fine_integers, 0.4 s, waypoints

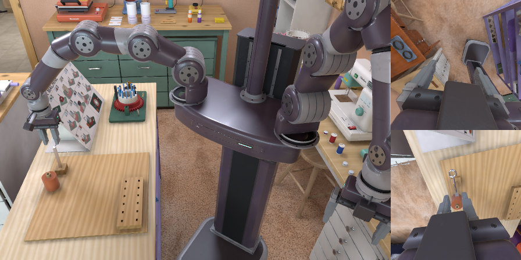R 349 -614 989, 0 0 -100, -61 79 0, 30. L 273 387 1154, 0 0 -100, 0 -100 0, 94. Base. Camera 811 289 1738, -68 -40 -62, -53 85 3
34866,-61364,98943,10203,-29684,1,3011,27339,38699,115416,31416,-1,-31,9400,0,0,0

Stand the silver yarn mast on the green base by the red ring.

34888,-61106,93273,10336,-29648,78,3011,27331,38766,115391,31412,-1,-34,9400,14,10,1
